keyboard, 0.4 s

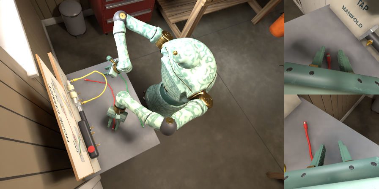R -117 1094 587, -65 75 16, 24 -1 97, 36. L -41 1059 194, -26 73 -63, -92 0 38, 36. Base. Camera 1134, 12 93 36, 99 -13 0

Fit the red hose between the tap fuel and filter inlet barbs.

R> a71 s35 L> a1 f15 w1 e1
